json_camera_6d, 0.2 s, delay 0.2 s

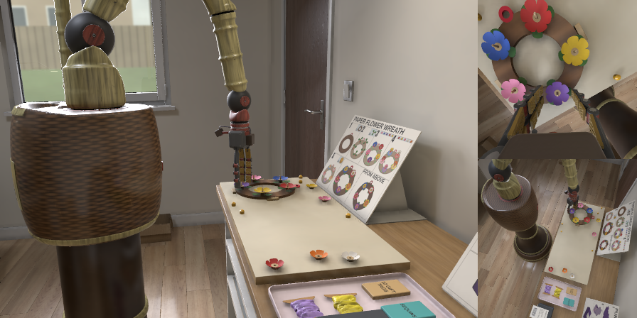R 10 73 1386, 3 97 23, -36 22 -90, 64. Base. Camera 445, -2 -97 -22
{"arm": {"position": [0.010, 0.073, 1.386], "rotation": [0.931, 0.054, -0.361, -0.364, 0.222, -0.905], "gripper": 0.064}, "base": [0.000, 0.000, 0.000]}

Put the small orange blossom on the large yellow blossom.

{"arm": {"position": [0.010, 0.065, 1.384], "rotation": [0.931, 0.055, -0.361, -0.364, 0.222, -0.905], "gripper": 0.064}, "base": [0.000, 0.000, 0.000]}
